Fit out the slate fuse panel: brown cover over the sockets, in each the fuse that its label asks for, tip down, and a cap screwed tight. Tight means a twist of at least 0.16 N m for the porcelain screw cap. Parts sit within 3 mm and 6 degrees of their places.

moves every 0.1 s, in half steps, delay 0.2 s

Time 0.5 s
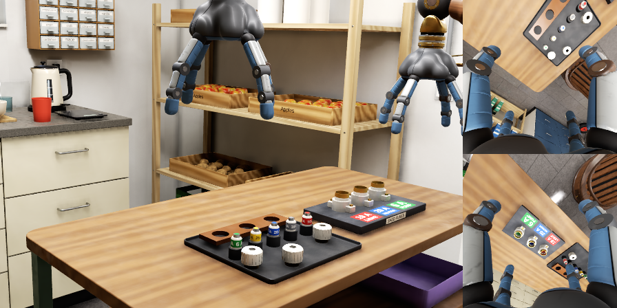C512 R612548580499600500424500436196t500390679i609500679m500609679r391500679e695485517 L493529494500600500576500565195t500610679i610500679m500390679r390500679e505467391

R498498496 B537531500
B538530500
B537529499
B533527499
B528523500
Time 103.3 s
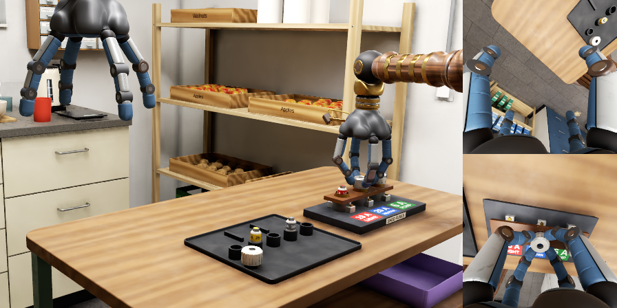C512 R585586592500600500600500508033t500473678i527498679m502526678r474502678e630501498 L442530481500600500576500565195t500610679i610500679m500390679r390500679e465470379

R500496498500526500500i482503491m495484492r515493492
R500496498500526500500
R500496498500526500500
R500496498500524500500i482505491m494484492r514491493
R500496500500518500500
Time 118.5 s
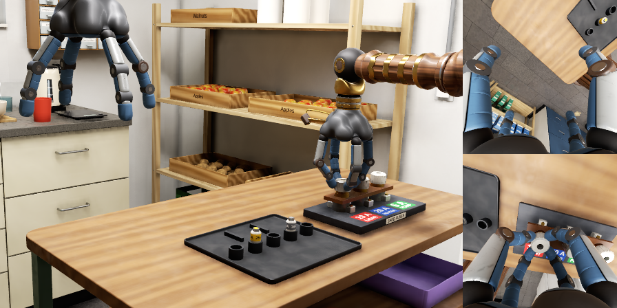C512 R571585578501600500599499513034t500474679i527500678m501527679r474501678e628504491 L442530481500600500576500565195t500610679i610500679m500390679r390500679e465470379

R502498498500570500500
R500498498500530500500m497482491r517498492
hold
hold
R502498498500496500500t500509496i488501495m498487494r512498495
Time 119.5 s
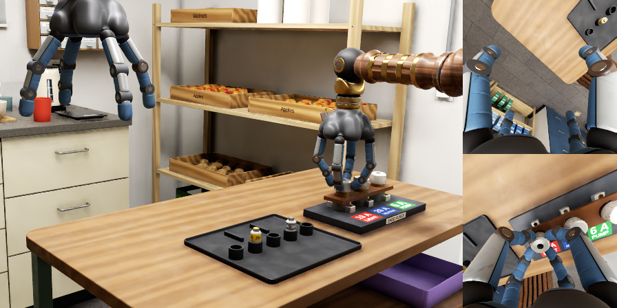C512 R571585578501600500591499459037t500472679i529500679m501529680r472501679e626504490 L442530481500600500576500565195t500610679i610500679m500390679r390500679e465470379

R502498500500408500500t500497499i503499499m500503499r496500499
R502498500500406500500m500503500r497500500
R502498500500406500500i501500500e510494518
R502498500500404500500t500499501i500500501r499500501
R504498500500402502500m499500500
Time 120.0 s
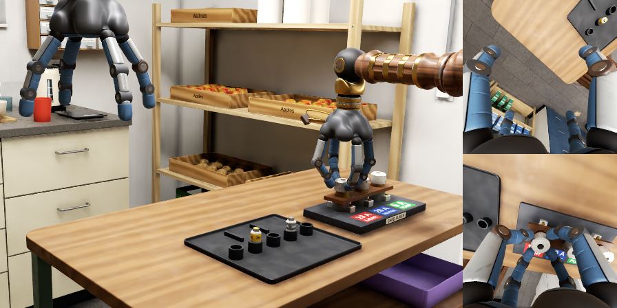C512 R570585578500600500591500540044t500469678i532500678m501532679r469500678e628504491 L442530481500600500576500565195t500610679i610500679m500390679r390500679e465470379

R502500498498402502500
R502500498500402500500r499500500
R502498500500404500500
R502498500500404500500
R504498500500402500500
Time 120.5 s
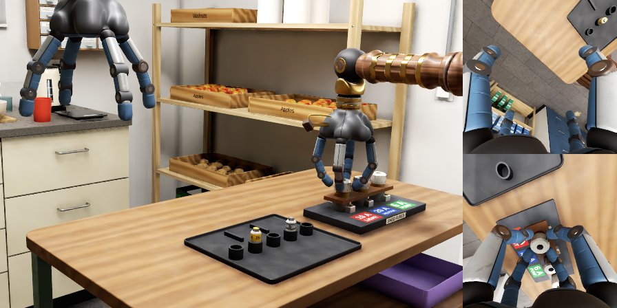C512 R570585578500600500521500598045t500468679i532500679m500532679r468500679e630503492 L442530481500600500576500565195t500610679i610500679m500390679r390500679e465470379

R502498498500402500500
R502498500500404500500
R502498500498404500500e509492522
R502498498498402500500
R504498498500402502500
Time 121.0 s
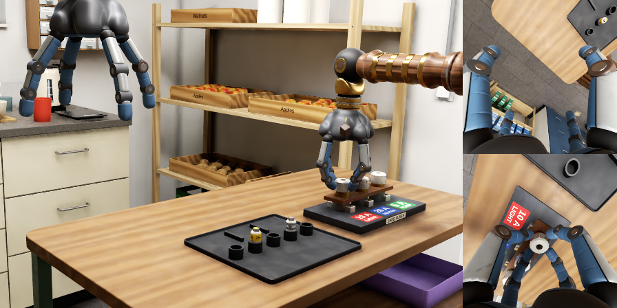C512 R570585578500600500433500574045t500468679i532500679m500532679r467500679e633503495 L442530481500600500576500565195t500610679i610500679m500390679r390500679e465470379

R502498498500402502500
R502498498500402500500
R502498498500404500500
R502500500500404500500e511492522
R502498500500402500500
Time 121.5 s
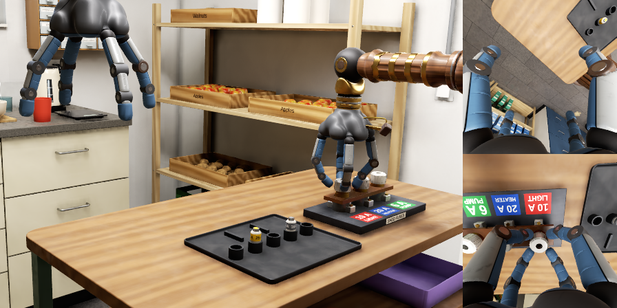C512 R570585578500600500401500489045t500468679i532500679m500532679r467500679e636502497 L442530481500600500576500565195t500610679i610500679m500390679r390500679e465470379

R504498500500402500500
R502498498500404502500
R502498498500404502500
R502498500500402500500
R502498500500402500500e515486530
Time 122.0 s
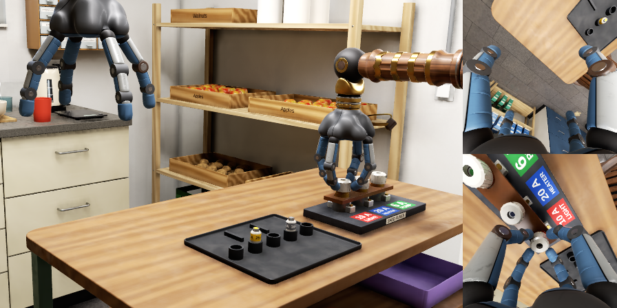C512 R570585578500600500451500413045t500468679i532500679m500532679r467500679e640501500 L442530481500600500576500565195t500610679i610500679m500390679r390500679e465470379

R502498498500400500500
R504498498500416500500
R504498498500456502500
R502498498500488502500
hold
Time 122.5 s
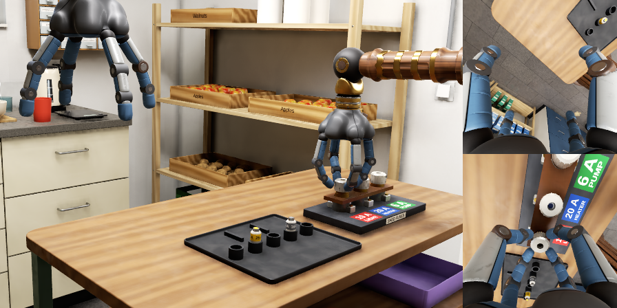C512 R571585578500600500525500403045t500468679i532500679m500532679r467500679e644499504 L442530481500600500576500565195t500610679i610500679m500390679r390500679e465470379

hold
R502498498500502500500t500505500i496500500m500496500r504500500
R502498498500504500500i495500500m500495500r505500500
R502498498500506500500t500506500m500495500
R502500498500512500500t500500499i499500500m500495500r505500500
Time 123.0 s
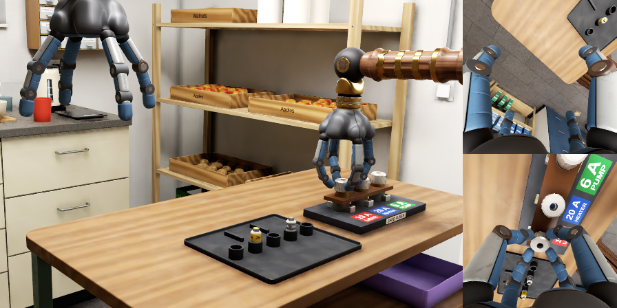C512 R570585578500600500525500403039t500471679i530500679m500530679r470500679e644499504 L442530481500600500576500565195t500610679i610500679m500390679r390500679e465470379

R502500498500548500500m500499500r505500500
R502500498500584500500r502499500
R502500498500598500500t500507498i492501497m499493497r506499497
R502498498500600500500t500512496i485501493m499486493r512499493
R502498498500598500500t500515494i481501490m500481490r518499490
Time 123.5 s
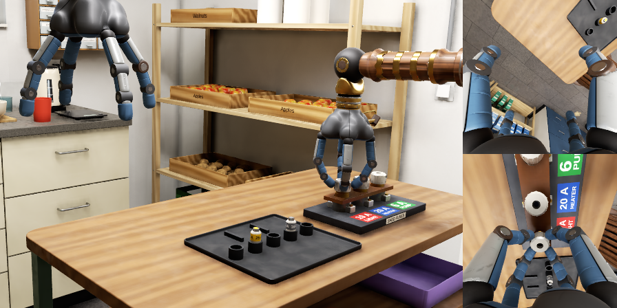C512 R570585578500600500470500405037t500472678i529499679m500528679r473501679e641500501 L442530481500600500576500565195t500610679i610500679m500390679r390500679e465470379

R502498498500598500500i482500491
R502498498500598500500i483500492
R502498496500598500500
R500498496500598500500e488496504
R500498498500598500500
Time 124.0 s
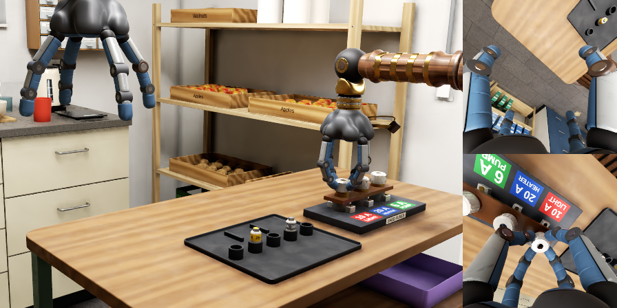C512 R571585578500600500405500469033t500474679i527500678m500526678r474502678e637502497 L442530481500600500576500565195t500610679i610500679m500390679r390500679e465470379

R502498498500598500500
R500498496500598500500
R500498496500598500500
R500498498500596500500
R500498498500596500500
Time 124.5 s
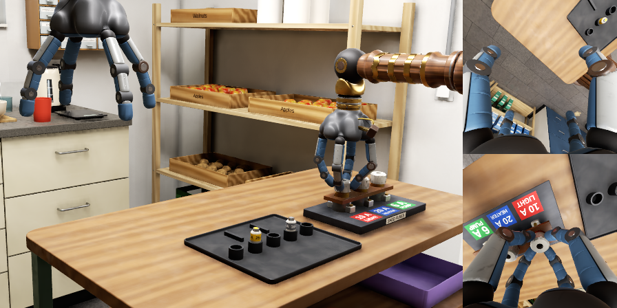C512 R571585578500600500420500560033t500474679i527500678m500526678r474501678e634502495 L442530481500600500576500565195t500610679i610500679m500390679r390500679e465470379

R500498496500598500500
R500498496500598500500
R500498498500598500500
R500498498502598500500
R500498498502596500500
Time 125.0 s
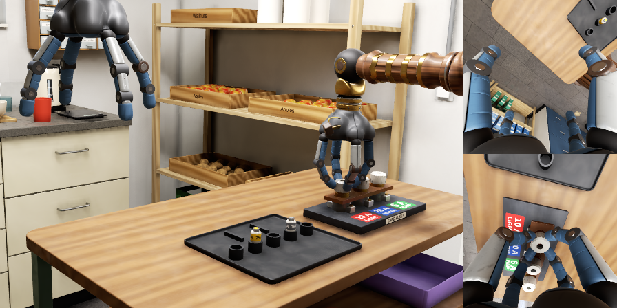C512 R571585578500600500492500600033t500474679i527500678m500526678r474502678e631503493 L442530481500600500576500565195t500610679i610500679m500390679r390500679e465470379

R500498498500594500500
R500498498500592500500e494498506
R500498498500592500500
R500498498500594500500
R500498498502594500500
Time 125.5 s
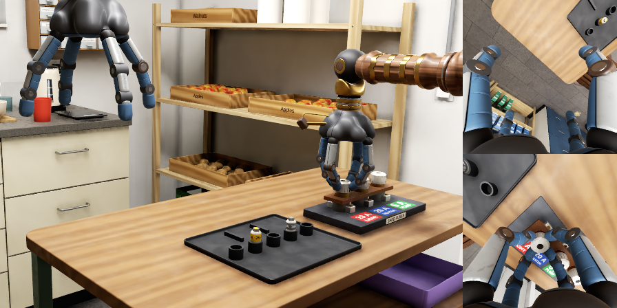C512 R571585578500600500580500560033t500474678i527500678m500527679r474502678e629503492 L442530481500600500576500565195t500610679i610500679m500390679r390500679e465470379

R500498498502594500500i484498492m501483492r516499492
R500496498500594500500
R500498498500592500500
R500498500500592500500m500482491
R500496498500582500500
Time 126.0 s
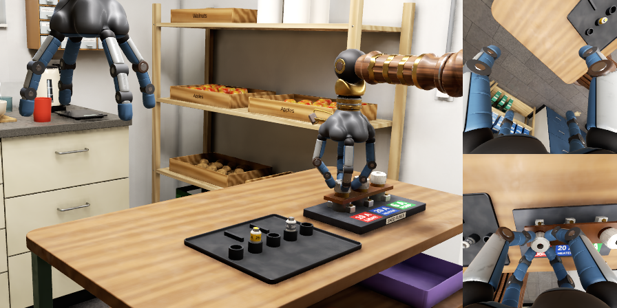C512 R571586578500600500597500474033t500474678i527500679m501527679r474502678e626504490 L442530481500600500576500565195t500610679i610500679m500390679r390500679e465470379

R502496498500546500500
hold
Rt499513493i483500491m499482491r515498492
hold
Rt500509496i489500495m499488495r510499496
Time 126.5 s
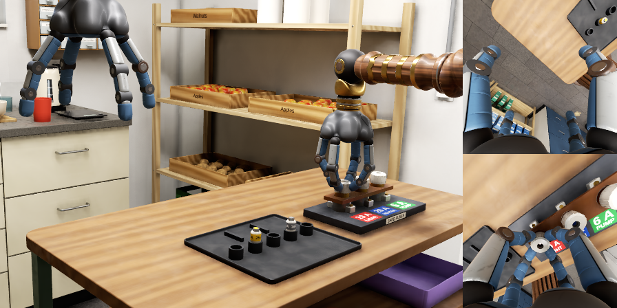C512 R571586578500600500580500440033t500474678i527500679m501527679r475502678e625504489 L442530481500600500576500565195t500610679i610500679m500390679r390500679e465470379

R500496498500498500500t500502499i497500499m500497499r502500499
R500496498500496500500t500499500i501500500m500501500r499500500
R502498498500494500500t500498500i501500500m500501500r499500500
R502498500500482500500t500498500i502499500m500502500r498500500
R502498500500448500500t500498500i502499500m500502500r498500500
R502498500500416500500t500497499i503499499m501504499r497500499
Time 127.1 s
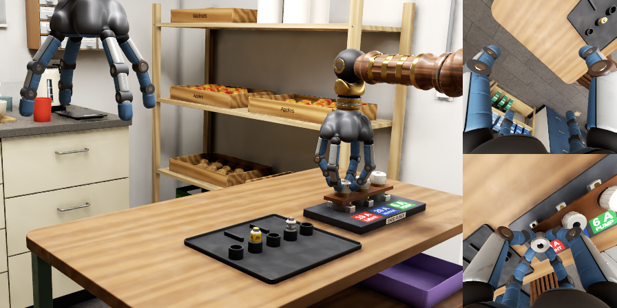C512 R571585578500600500583500444037t500472679i529500679m501529679r473502679e625504489 L442530481500600500576500565195t500610679i610500679m500390679r390500679e465470379

R502500498500406502500m501503499e510496514
R502500498500404502500t500499500i501500500m500501500
R504498500500404500500t500499500r498500500
R502498500500404500500t500499501r498499501
R502498498500404500500i500501500m499500500
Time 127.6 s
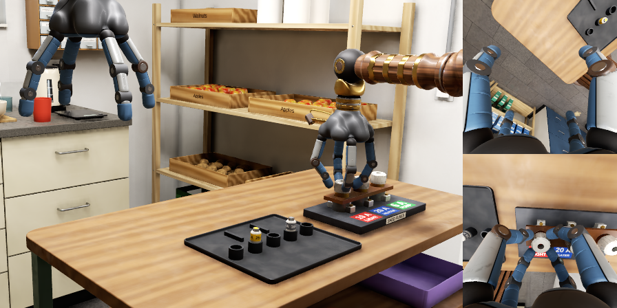C512 R570585578500600500598500521044t500469678i532499679m501532679r470502678e628503491 L442530481500600500576500565195t500610679i610500679m500390679r390500679e465470379

R504500498500404500500r499498501
R502500498498402500500
R502498500498404500500
R502498500500404502500
R504498498500404502500e512496516
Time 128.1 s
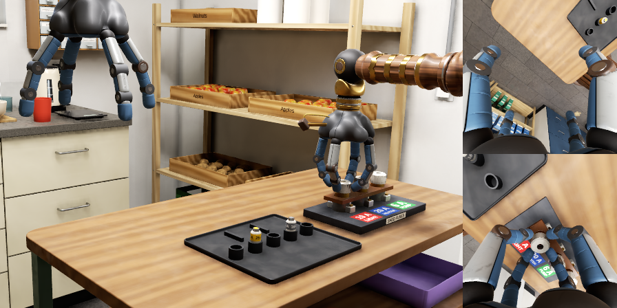C512 R570585578500600500541500591045t500468679i532500679m500532679r468500679e630503492 L442530481500600500576500565195t500610679i610500679m500390679r390500679e465470379

R504498498500404500500
R502498500500404500500
R500498500500404500500
R502498500500404500500
R502500498500404500500
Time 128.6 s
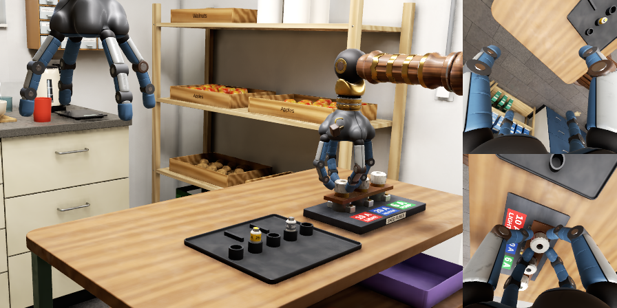C512 R570585578500600500451500587045t500468679i532500679m500532679r468500679e633503494 L442530481500600500576500565195t500610679i610500679m500390679r390500679e465470379

R502500498500404500500
R502498498500404500500
R504498500500404500500e511492522
R504498500500404500500
R502498498498404500500
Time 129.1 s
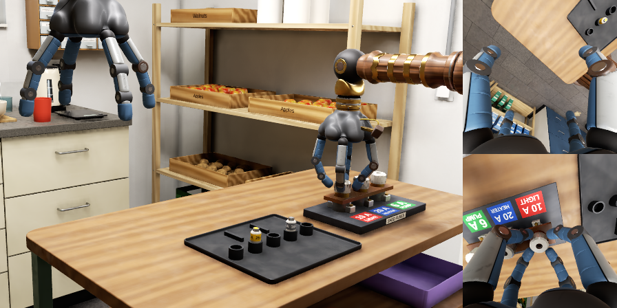C512 R570585578500600500401500512045t500468679i532500679m500532679r468500679e635502497 L442530481500600500576500565195t500610679i610500679m500390679r390500679e465470379

R502498498498404502500
R502498500500402502500
R502498498500402500500
R502498498500402500500
R502498500500400502500e517490526
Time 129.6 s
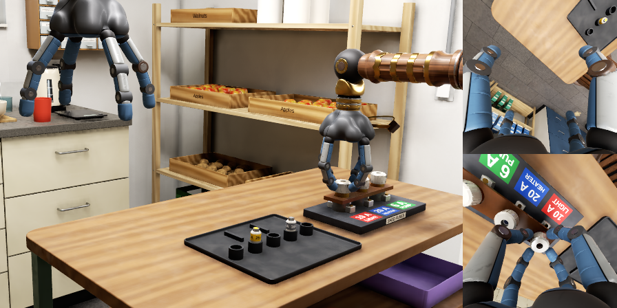C512 R570585578500600500432500427045t500468679i532500679m500532679r468500679e639501500 L442530481500600500576500565195t500610679i610500679m500390679r390500679e465470379

R502498498500400502500
R504500498500406500500
R504498498500442500500
R502498498
hold
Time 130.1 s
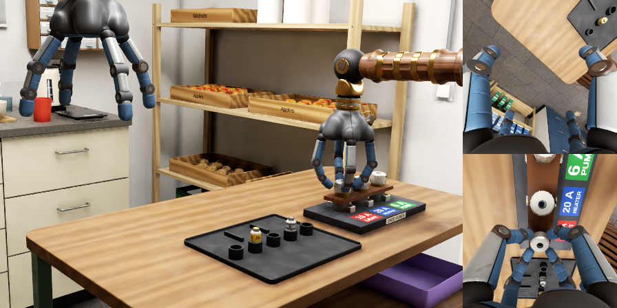C512 R571585578501600500515500401045t500468679i532500679m500532679r468500679e643499504 L442530481500600500576500565195t500610679i610500679m500390679r390500679e465470379

hold
R502498498500502500500t500503500i497500500m500497500r503500500
R502498498500504500500t500505500i495500500m500495500r506500500
R502498498500506500500t500506500m500495500
R502498498500512500500t500506500i495500500m500494500r506500500
